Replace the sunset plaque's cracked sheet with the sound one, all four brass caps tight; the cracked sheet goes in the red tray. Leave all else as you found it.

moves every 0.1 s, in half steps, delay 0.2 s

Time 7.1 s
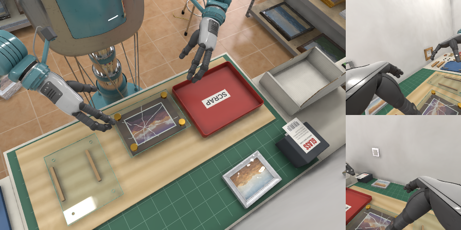C563 R464621320555579525548493413096t515488623i521606624m504606625e371632345 L520621354453579462483534592096t515512623i521394624m504394625e555610463

R500554500502500501500e496548500 L500554500e500550500
R500546500e500544496 L500544500e503544499
R500540500e502542494 L500538500e504542498
R500540500e499542494 L500540500e504542498
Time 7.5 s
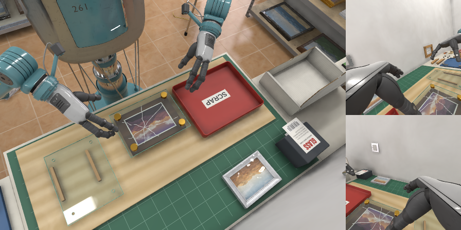C563 R464632320555580525548494413096t515488623i521606624m504606625e371642345 L520632354453579462483534592096t515512623i521394624m504394625e555621463

R500540500e499542494 L500542500e504542498
R501540498e500542493 L500538500e504542498
R501540498e500544493 L500538500e504542498
R500540500e499544494 L500542500e504544498
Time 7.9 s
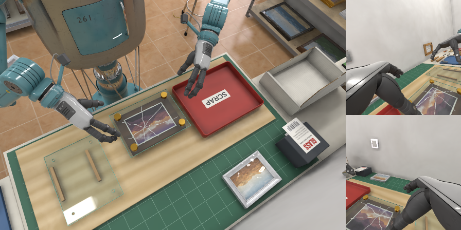C563 R464641320555580525548494413096t515488623i521606624m504606625e371651344 L520641354453579462483534592096t515512623i521394624m504394625e556630463

R499538502e499544494 L500542500e506542499
R499534502e501542491 L499534502e506540499
R500524500498500499500e504536486 L500524500e508536495
R500512500e503520488 L500512500e504522498
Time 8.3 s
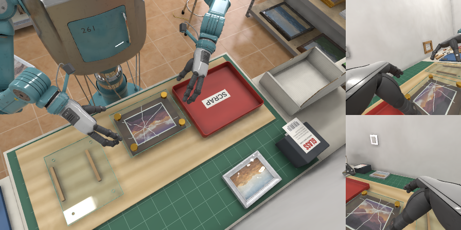C563 R464649320555580525548494413096t515488623i521606624m504606625e371660342 L520649354453579462483534592096t515512623i521394624m504394625e557639463

R500502500
L499498502
hold
hold
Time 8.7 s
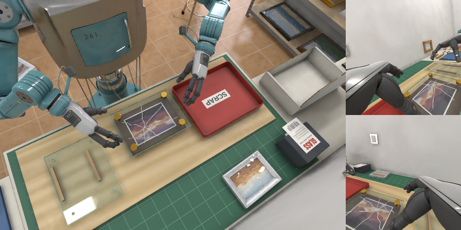C563 R464650320556579524548493413096t515488623i521606624m504606625e371662341 L520650354453579462483534592096t515512623i521394624m504394625e557641462

hold
hold
Li501500500
Lm501500500
Li502500500m502500500
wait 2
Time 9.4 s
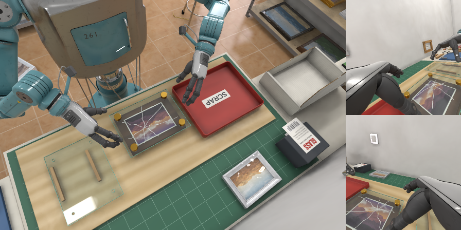C563 R464650320556579525548493413096t515488623i522605624m504606625e371662341 L520650354453579462483534592096t515512623i523394624m506394625e557641462

hold
hold
hold
hold
Ri501500500
Rm501500500
Ri502500500m502500500
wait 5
R500504507501506506500t500504501i501493501m500496500 L496502502492520487500t500496501i501507501m500504500
R501506513503510514500t500509501i501487501m500490500 L491506503484544473500t500491501i501513501m500510500
R502510518501514520500t500511501i500486501m500488500 L487510506479560463500t500489501i500514501m500512500
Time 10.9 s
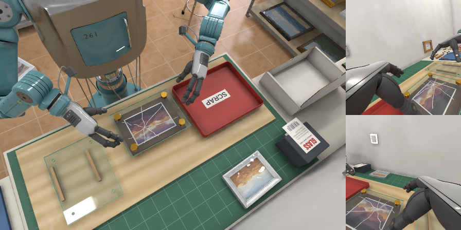C563 R464651320555580524547494412096t515489623i523604625m506606625e372662341 L519651354453580463489537592096t515511623i523396625m506395625e558641462

R502512518502516523500t500513500i500488500m500488500 L484512506477568459500t500487500i500512500m500512500
R501512517502518523500t500512500i500489500m500488500 L484512506477574459500t500488500i500511500m500512500
R502510518500518522500t500512500i500489500m500488500 L485510505479578463500t500488500i500511500m500512500
R504512517500518522500t500513500i500490500m501488500e541482477 L488510504482580465500t500487500i500510500m500512500
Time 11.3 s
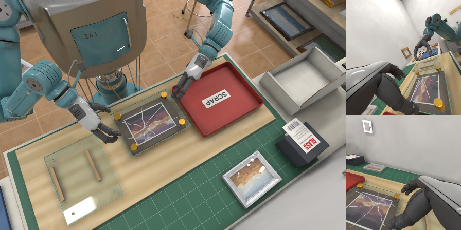C563 R464653324545587520537502407070t515504624i524586626m506590625e379661337 L517653356461587470542545579070t515496624i524414626m506410625e559640456

R502510516500520522500t500510500i500495500m501490500e536472471 L487510506485580464500t500490500i500505500m500510500
R502510516500520522500t500503500i500496500m500495500e533462464 L485510505485580464500t500497500i500504500m501505500
R504508519499518521500t500503500m500497500e519428441 L485510505487580465500t500497500m501503500
R504510519499518521500t500503500i500497500m500498500e511390424 L485512505488580466500t500497500i500503500m500502500
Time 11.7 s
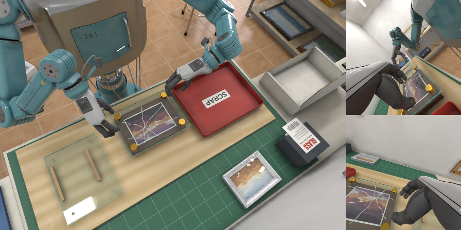C563 R464655327533593514523506403047t515516624i524578626m507578625e387656331 L514655357470593480587536535047t515484624i524422626m506422625e557642439

R500512514500520522500t501514498i499492499m500492498e516374427 L485510505489580469500t501486498i499508499m500507498
R500512514499520521500t500501500i500499500m500499500e531378444 L484510506494582472500t500499500i500501500m500501500
R501512517497520519500i500502500e544388462 L484512506499584476500i500498500m500499500e477460414
R501512517497520519500e553400477 L485512505502586478500e483436420
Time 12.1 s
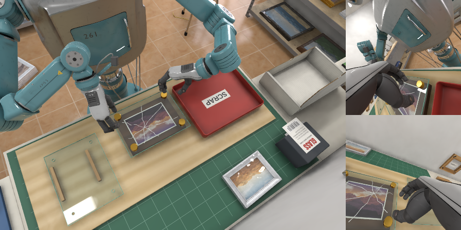C563 R464658330520598508508507401034t516524624i523572625m506573624e392632317 L511658359481597487596515477034t516477624i523428625m507427624e554637421

R501510517497520519500e559412490 L485510505502586478500e483422427
R502510516497520519500m500501500e562424500 L485510505502584478500e477418433
R504510517495520518500e562436507 L484510506501580479500e473424439
R501518524496516514500e556460513 L478518512503562485500e473448457
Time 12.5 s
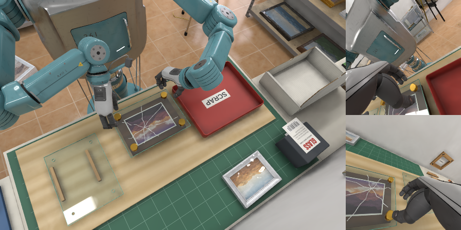C563 R464660334507600503492504400043t515518624i524576625m507576625e404613315 L509660360493600497566502425043t515482624i524424625m506424625e549623404

R499522531496510509500e546480513 L474524514504542491500e480472473
R499516523e528494508 L481518511502520497500e488490485
L492508505501506498500
L499502502500500500500
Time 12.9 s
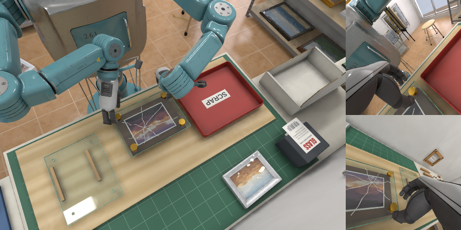C563 R463664339500600500484500401043t515518624i524576625m507576625e414607317 L505664362500600500537500407043t515482624i524424625m506424625e545615398

L500500500
hold
hold
R503516499e506494502 L501516498e500496500
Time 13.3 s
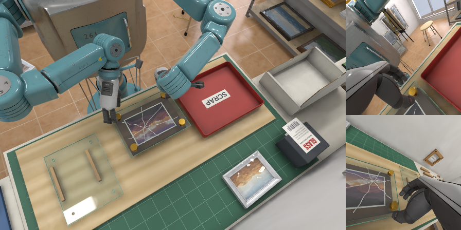C563 R463664339500600500484500401043t515518624i524576625m507576625e414608317 L504664362500600500537500407043t515482624i524424625m506424625e545615398

R506530499e509488504 L504530498e501492498
R506532499e509490504 L504532498e498494499
R503526499e508494503 L503526499e498496499
R500520500e506492502 L500520500e498496499
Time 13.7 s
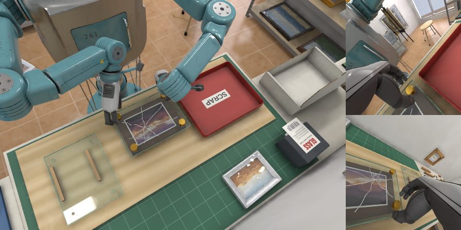C563 R464669339500600500484500401043t515518624i524576625m507576625e415606318 L505669362500600500537500407043t515482624i524424625m506424625e545614397

R500512500e506490502 L500512500e499494497
R500506500e505494503
L500502500
hold
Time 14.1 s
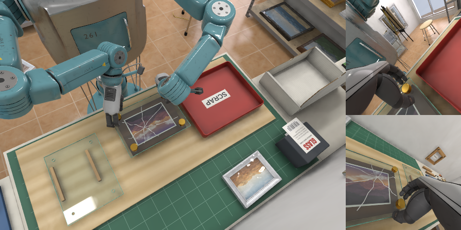C563 R464672338500600500484500401043t515518624i524576625m507576625e416604318 L505672362500600500537500407043t515482624i524424625m506424625e545613397

hold
R498500499t500499500i500501500e502494501 L500500500
Re502486501
hold
hold
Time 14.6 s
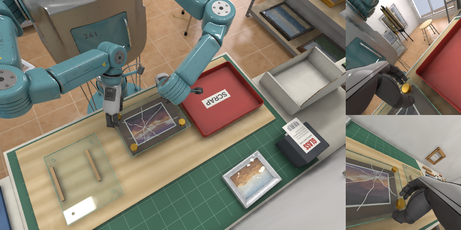C563 R464672338500600500484500401044t515518624i524576625m507576625e416603318 L505672362500600500537500407043t515482624i524424625m506424625e545613397

L498500499
hold
hold
Rt500505500i500495500m500495500 Lt500495500i500505500m500504500
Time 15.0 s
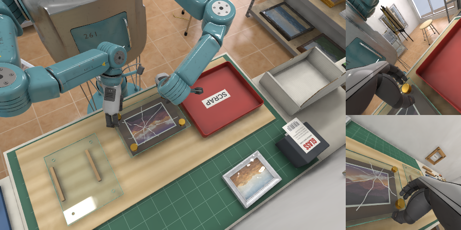C563 R464672338500600500484500401044t515517624i524576625m507576625e416602318 L505672362500600500537500407043t515482624i524424625m506424625e545613397

hold
Rt500505500i500495500m500495500 Lt500495500i500505500m500504500
Rt500505500i500495500m500495500 Lt500495500i500505500m500504500
R500500500i500495500m500495500 Li500505500m500504500
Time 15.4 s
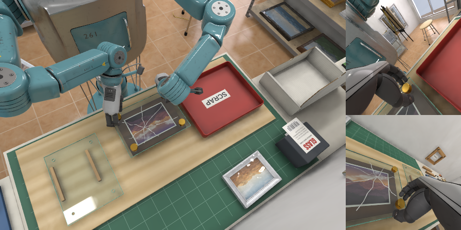C563 R464672338500600500484500401035t515521624i524572625m507571625e416602318 L505672362500600500537500407035t516478624i524429625m506428625e545613397

Rt500504500i500495500m500495500 Lt500496500i500505500m500504500
Rt500505500i500495500m500495500 Lt500495500i500505500m500504500
Rt500505500i500495500m500495500 Li500505500m500504500
Rt500505500i500495500m500499500 Lt499495500i500501500m500504500
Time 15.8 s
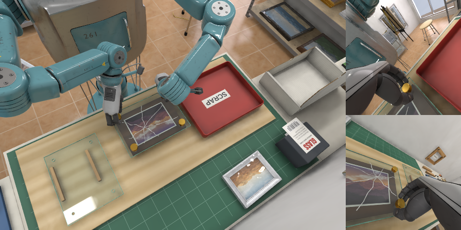C563 R464672338500600500484500401025t515526625i524566625m507566625e416602318 L505672362500600500537500407025t516474625i524435626m506433625e545613397

Rt500505500i500494500m500501500 Lt499495500m500504501
Rt500501500i500499500m500499500 Lt500495500m500500501
Rt500506498i499496498m500495498 Lt500497499i500505499m500501499
Rt501513496i499493497m499492497 Lt501491497i499508498m500505497
Rt501515495i499492497m499492497 Lt501485495i499511497m500508496
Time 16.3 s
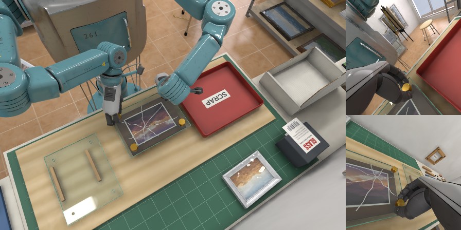C563 R464672338500600500484500401019t515530624i524563626m507564625e416602318 L505672362500600500537500407019t515469625i524435626m506435626e545613397

R500500500500486500500i499492498e497478501 L500500500500486500500t502484495i498510497m499508497
R500498500500460500500i498491498e483460496 L500498500500460500500t502484495i498510497m499508497
R500498500500432500500t501514496 L500498500500432500500i498510497
R498498499500410500500 L500498500500408500500e547506556
R498498499500398500500t499515495i499492497m501493497 L497498501500396500500t505484495
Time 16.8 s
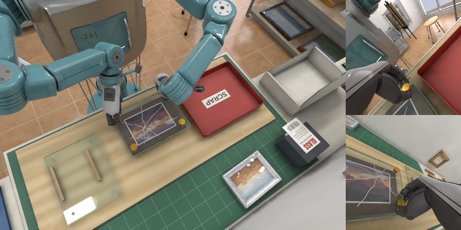C563 R464672338500600500503500400017t516531624i524562626m506563625e412597317 L505672362500600500554500416017t513468624i524437625m506436625e548614401

R498498499500394500500t497516495 L497498501500392500500e554496582
R498498499503394499500 L497498501499392502500
R498496499503396499500t497516495 L498498499499392502500
R500496500501400498500 L498498499499394502500e534484579
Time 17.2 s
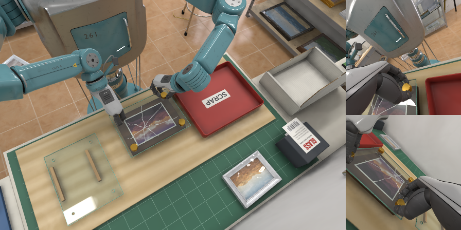C563 R464672338499600500569500427016t517531624i524561625m506563625e392592314 L505672362501600500597499475016t514468624i524437625m506437625e559614417

R500498500500404500500 L498498499500400500500
R500496500501420498500 L497496498499418502500
R503496499501450498500 L497496498499446502500
R503496499501472498500 L498498499499468502500
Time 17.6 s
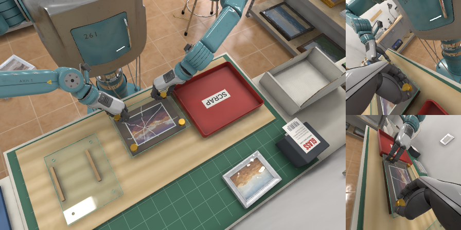C563 R463672338499600500599501489016t515531624i524561625m507564625e382584316 L505671362501600500589499546016t515469624i524437625m506437625e564610431

R502498501501478498500 L498498499500478500500
R502498504500480500500 L498498499502480501500e502488504
R502498504500480500500 L498498499502480501500
R501498503500480500500t501516495e529470514 L498498499500480500500
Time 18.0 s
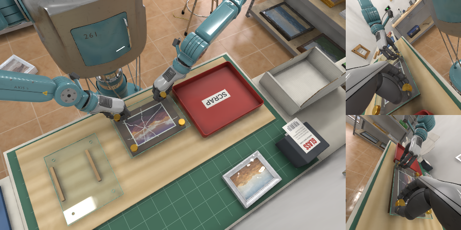C563 R463671338500600501599500512016t515531624i524561625m507563625e386577319 L504671362501600500575500566017t515469624i524438625m506438625e565609433

R502498501500480500500e517488506 L498500499500482500500
R505500503500482500500 L498500499500482500500e501510506
R505498503500480500500e457560475 L498498499500480500500
R502500504500466500500e433606464 L498500499500466500500
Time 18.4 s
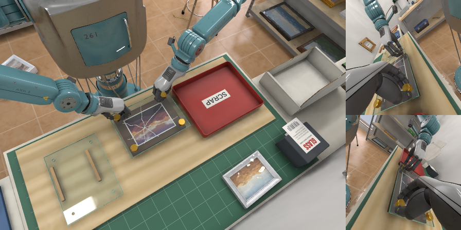C563 R463671338499600500597500525016t515531624i524560625m507563625e390574320 L504671362500600500566500575017t515469624i524438625m506438625e565609434

R499498502501448498500e447620471 L497500498500452500500
R499498502501438498500 L498500499500444500500
R499498502501426498500 L499498497500430500500t505482494m500505498
R498500503500410500500 L499500497500414500500
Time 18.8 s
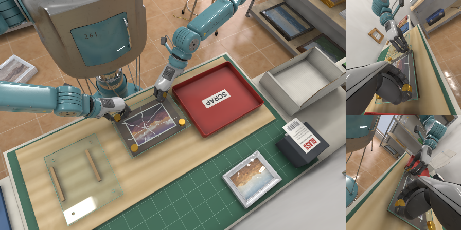C563 R463671338500600500586500551016t515530624i524560625m507563625e380595314 L504671362500600500543500590017t514470624i524438625m506438624e565612435

R499500502502396501500 L498500499500402500500
R499498502502390501500e587530499 L498500499500396500500e464534412
R499498502502388501500 L498498499501392498500
R500498504500388500500e599510512 L497498498501390498500e437524390
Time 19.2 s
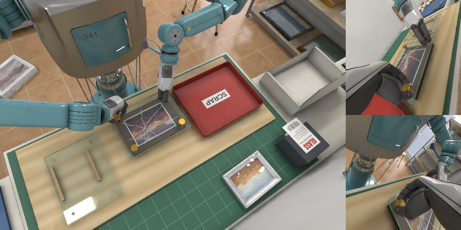C563 R463671337500600500537500593016t515530624i524560625m507563625e392604313 L504671362499600500482500598017t515469624i524438625m506438625e561619424

R500500504500388500500 L497500498501390498500e430496391
R500498504500388500500e594492525 L497500498499390497500e430460395
R500498504501416503500 L497498498500416496500e446452422
R500498504501458503500 L498498499502458497500
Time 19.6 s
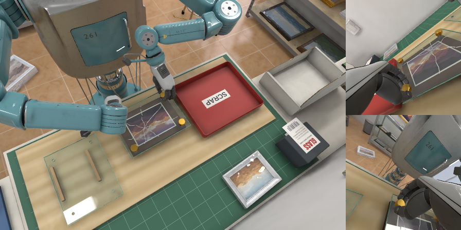C563 R463672337501600500460500592016t516530624i524560625m507562625e411605316 L504672362498600500418499558017t514469624i524438625m506437625e549618402

hold
hold
hold
hold
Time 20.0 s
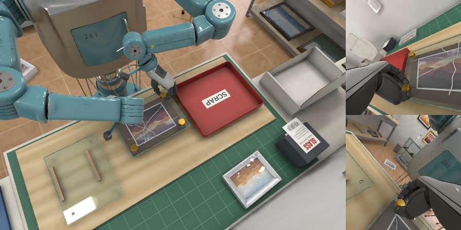C563 R463671337501600501436500577016t516530624i524560625m507562625e415605318 L504672362500600499405500532017t514468624i524437625m506437625e546615398

R501498503499502502500t499511497i499496499m500496499 L500498500501504498500t503489497i499507498m500505498e501490498
R503498502499508502500t500503500i500499500m500499500 L502500501501510498500t501497500i500502500m500501500e504478500
R504498500500532500500t500499500i500501500m500501500 L502498501503532499500t500501500i500499500m500499500
R503498502500558500500t500498500e463498488 L502498501503556499500t500501500i500499500m500498500
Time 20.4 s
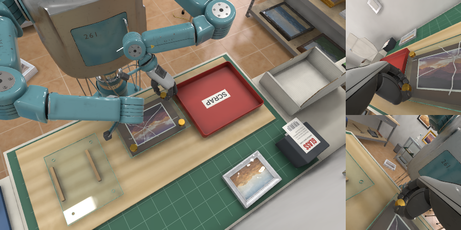C563 R463671337500600500437500578017t516530624i524561625m507563625e415605318 L504672362500600499406500534017t515469624i524437626m506437625e546613398

R502500501499582502500t499497500i499501499m500501499 L502500501500582500500t500502500i500498500m500498500
R500500500499600502500t500497499i499501499m500502499e419494481 L502500501500598500500t500502500i500497500m500497500e560464577
R499500502502608501500t499493500i499506500m500507500 L502498501500606500500t500507500i500493500m500493500
R497498501502608501500t499495500i499508500m500506500e404486490 L503498499502606501500m500495500
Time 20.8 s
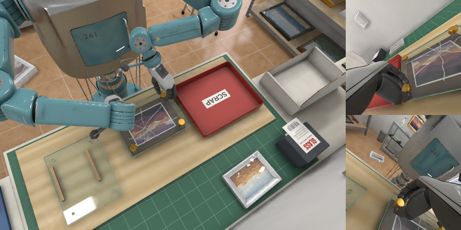C563 R464671337500600500478500598022t517528624i525565625m507565625e403604314 L504671362500600500431500572022t515472625i524435626m506434625e555607408

R499498502500606500500 L503500499502604501500
R499500502500604500500i500503500e421466504 L503500499500598500500e529472576
R499500502501594498500 L500500500500590500500m501499500
R502498501501586498500i500499500 L500500500500582500500
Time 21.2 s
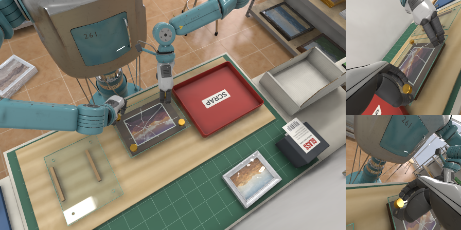C563 R464671338499600499553501585034t516523624i523572625m507571625e385600313 L504671362500600501499499600034t515478624i524429626m506429625e563601427

R503498499501570498500e492432512 L501500498499566502500i499500500e497456508
R502498501501550498500 L501498498499548502500
R502500501500536500500 L501498498500536500500
R500500500500532500500 L499500497500532500500
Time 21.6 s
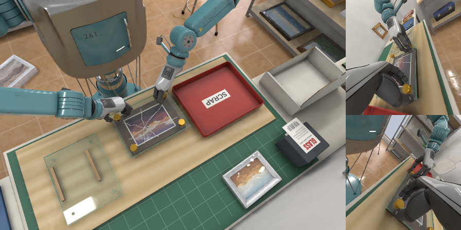C563 R464671338500600500590500543034t516522624i524572625m507571625e382587315 L504671362500600500550500586035t515478624i524428626m507428625e563593430

R500500500502532501500e528452516 L500500500500530500500
R501498503502530501500e510484507 L500500500500530500500e502510497
R501500503502536501500e459560483 L500500500500538500500e510542507
R500500500500552500500 L500502500500554500500e512570503
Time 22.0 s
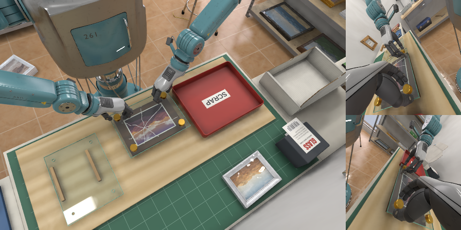C563 R464671338500600500598500521034t516522624i524572625m507571625e387577318 L504671362500600500569500573035t515478624i523428626m507428625e562590428

R499500494500566500500 L500502500500566500500e505578492
R502498497498576499500 L501500503500578500500
R503500499500588500500 L502500501500592500500
R498500499500598500500 L500500500500604500500
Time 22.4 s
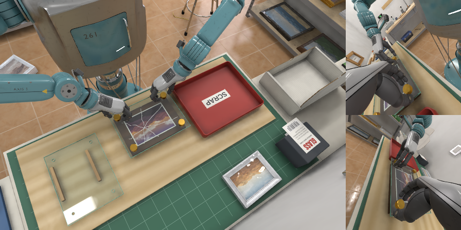C563 R464671338499600501598501482034t516522624i524571625m507571625e380594314 L504671362500600500592500540035t515478624i523428626m507428625e563604426

R498500499500602500500e587530494 L499500497500608500500e459518419
R500500500497604501500e609518501 L501500498500608500500
R500502500499606502500e616516513 L500502500501608498500
R500502500499608502500e611516520 L500502500501610498500e440494423
